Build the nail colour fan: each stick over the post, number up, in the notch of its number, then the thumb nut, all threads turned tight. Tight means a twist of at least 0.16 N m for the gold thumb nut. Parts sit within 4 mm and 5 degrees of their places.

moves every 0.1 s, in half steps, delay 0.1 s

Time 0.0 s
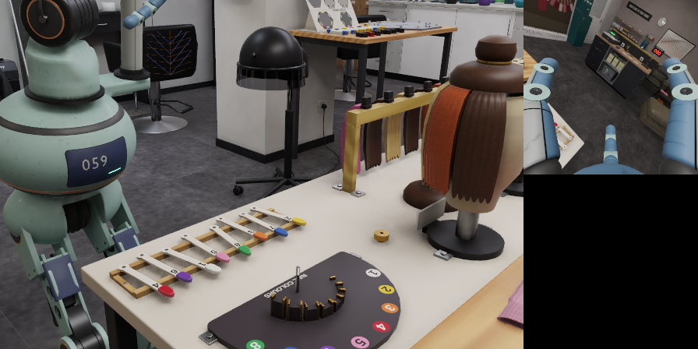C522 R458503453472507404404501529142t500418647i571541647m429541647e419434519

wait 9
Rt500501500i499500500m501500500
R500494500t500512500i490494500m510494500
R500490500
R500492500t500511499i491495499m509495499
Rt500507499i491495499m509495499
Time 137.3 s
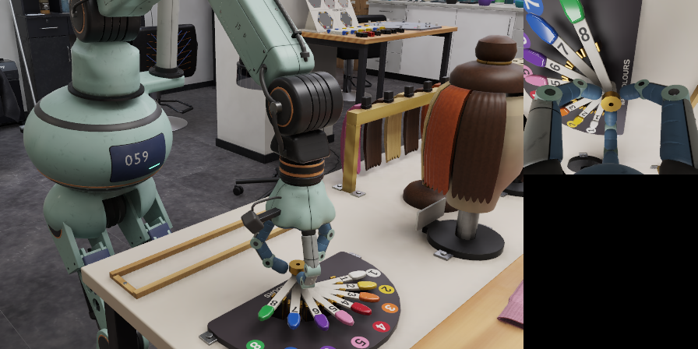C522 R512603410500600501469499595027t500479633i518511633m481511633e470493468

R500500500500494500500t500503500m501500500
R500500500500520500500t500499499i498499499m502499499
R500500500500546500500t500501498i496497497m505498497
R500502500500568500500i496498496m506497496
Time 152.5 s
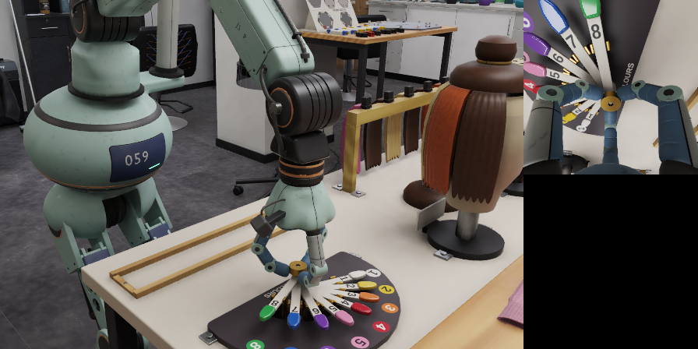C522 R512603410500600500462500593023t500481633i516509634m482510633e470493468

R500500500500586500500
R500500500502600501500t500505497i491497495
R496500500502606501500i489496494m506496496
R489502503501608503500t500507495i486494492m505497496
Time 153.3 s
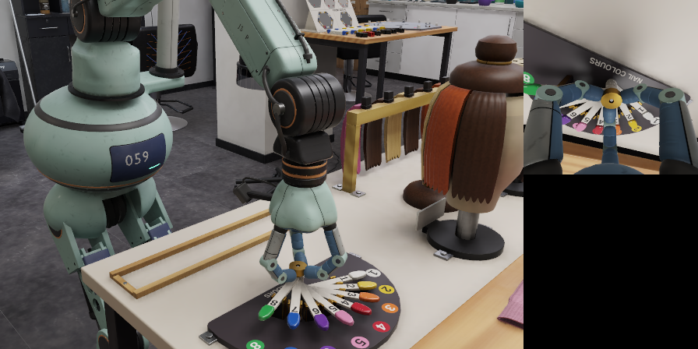C522 R513604409501600500585500552018t500481632i513514633m488505629e470493468

R493500505502608501500
R494500506502608501500
R496500507502608501500
R498500508499610502500
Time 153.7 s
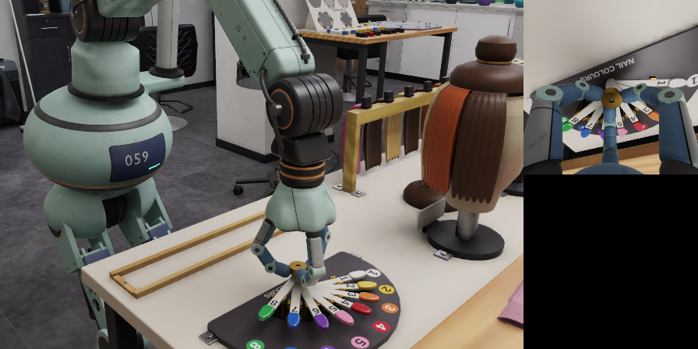C522 R513604409500600500597500476018t500481632i514513633m488505629e470494467

R499500509499610502500
R500500507500606500500
R503500506502608501500
R505500507502608501500
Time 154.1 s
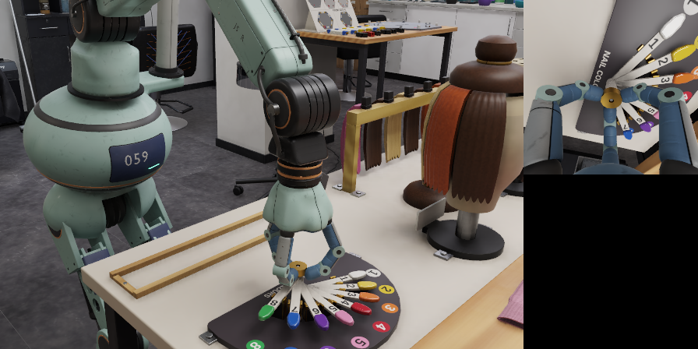C522 R512604409500600500558500419018t500481632i514513634m489505629e469493467

R506500506499608502500
R507500504499608502500
R510500503499608502500
R508500502499608502500
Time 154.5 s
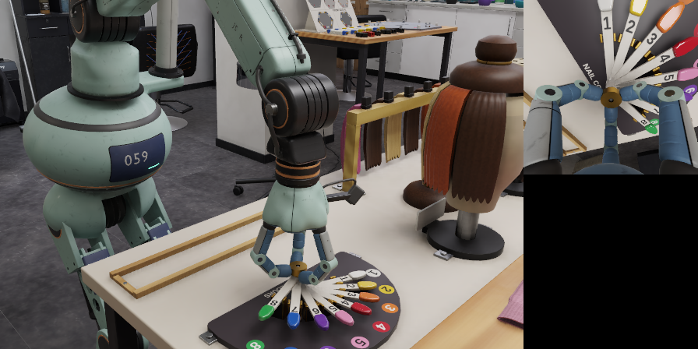C522 R511604410500600500472500404019t500480632i516511634m489508630e469493467

R506500501500610500500
R504500500500608500500i490496494m504490495
R505502499499608502500i489499494m504488495
R503502499501610503500i489503495m503486495
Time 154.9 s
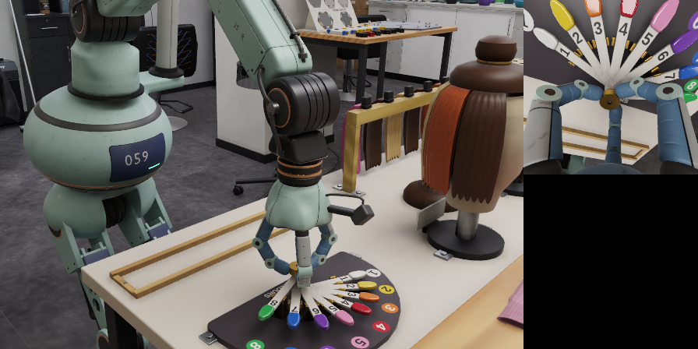C522 R512604410501600500412501452020t500480632i518504633m491513630e470493468

R502500501500610500500i488506496
R500500500500604500500t500506497i488509496
R503500502499594502500i493505499m502484495
R505500503501582503500
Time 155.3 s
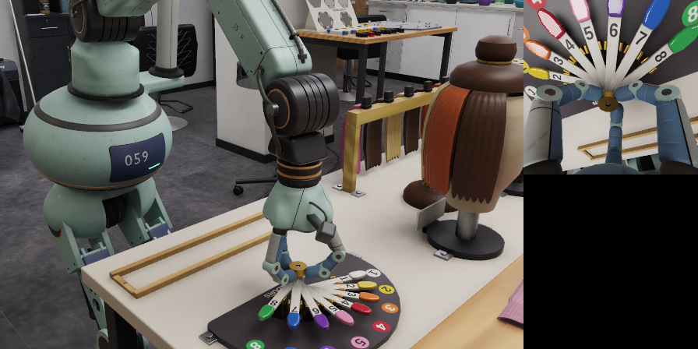C522 R512604409501600500404501529018t500481632i513508632m493514630e469493467

R506500501500560500500i499499500
R505500499500538500500
hold
R505500499499506502500
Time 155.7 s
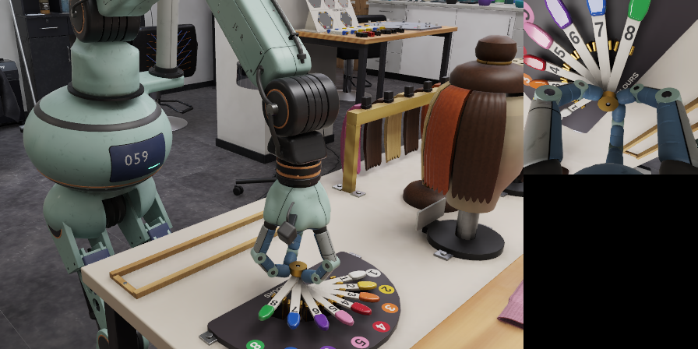C522 R512604410501600500427500568018t500480633i511510632m497515629e470493468

hold
hold
R505500499500500500500t500506497m498489497
R505500499500496500500t500502499i499500500m500497499
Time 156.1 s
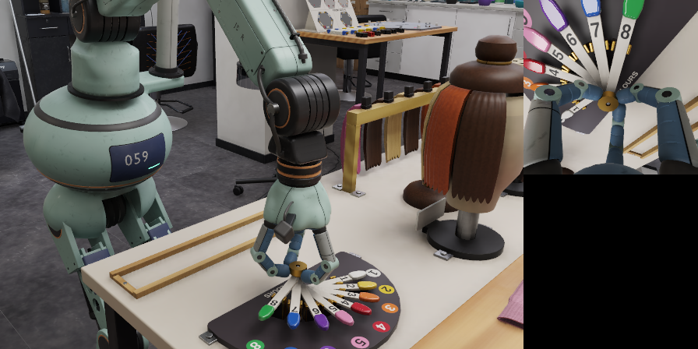C522 R512604410500600500428500570018t500480633i512510632m497515629e470493468

R505500499500486500500t500499500i501500500m499500500
R505500499502474501500t500496500i503501500m497501500
R504500498500454500500t500494500i504502500m494501500
R503500499500434500500t500493500i510504500m483501502
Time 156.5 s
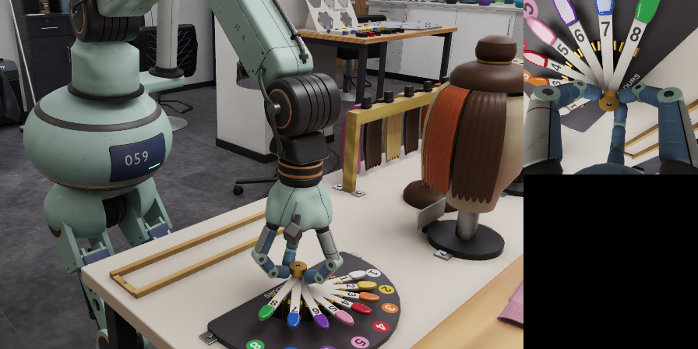C522 R512604410500600501419500558023t500478633i514512633m496518629e470493468

R502498501500420500500t500497500i510503500m481501503
R500500500500416500500i508501500m480497503
R501500498500412500500t500501500i505498500m492496502
R502500497501410498500i504497500m499496501
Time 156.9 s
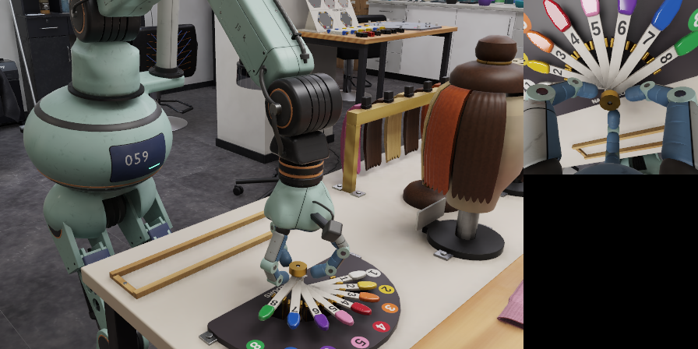C522 R512604410500600501400500504040t500473633i520518632m476516632e470493468

R505498496499412497500
R504500498498410499500i506493501
R500502500500412500500i500497500
R500500500500412500500t500505500i496497500m504497500
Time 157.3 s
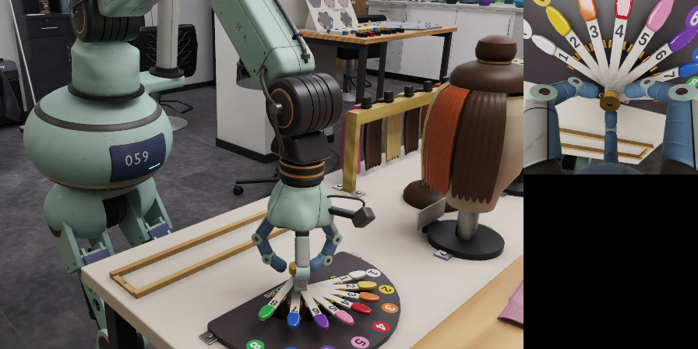C522 R513604410500600500419500441038t500474633i525513632m477513632e470493468

R500500500501420498500i495499500
R500500500501426498500i495499500m504497500
R500500500500444500500t500503500i496498500m504498500
R500500500500466500500i496498500m504498500
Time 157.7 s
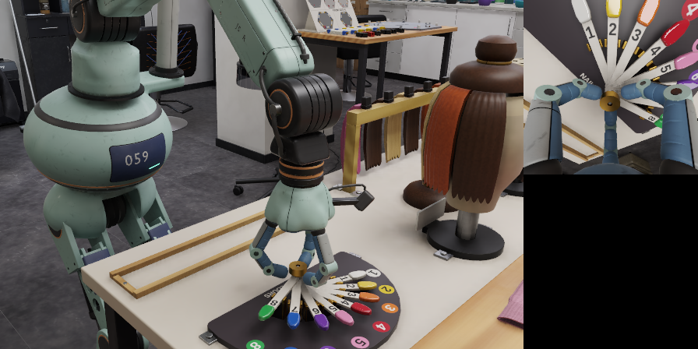C522 R513604410500600500464501407028t500478633i520512632m481511632e470493467

R500500500500494500500t500503500i496498500m504498500
R498500499500520500500t500498500i496498500m504498500
R500500500500546500500i496498500m499500500
R500500500500566500500t500502498i497499498m503498498
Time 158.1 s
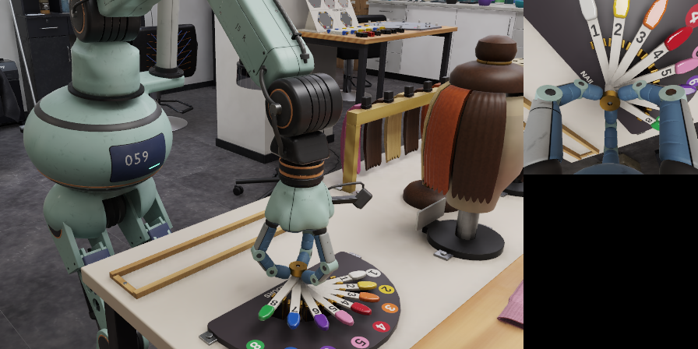C522 R512604410500600500462500407023t500479633i517509633m484509633e470493468

R499500502499584502500t500507496i493496494m508495494
R499500502501594503500t500511495i488494491m513492491
R502500501500598500500t500510495i488494492m512491491
R503498499500598500500m509489492
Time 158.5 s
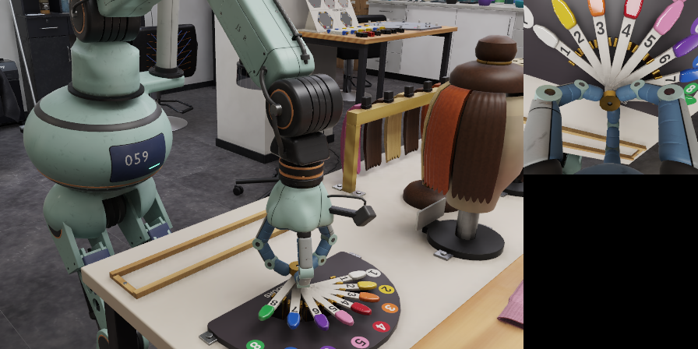C522 R512604410500600501415500448020t500481632i516507631m488513632e470493468

R500498500500602500500i487497493m508486492
R500498500499600502500i487500493m507484491
R499498502499588502500i486503494
R499498502500578500500i485505494m505483492
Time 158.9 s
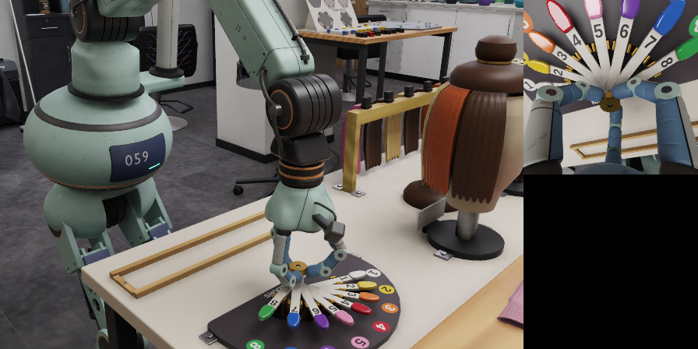C522 R512604410500600500400500509019t500482631i516501630m490514631e470493467

R500498500500558500500
R501498503500540500500i484507493m504481492
R503498502500520500500i489502494m504480491
hold
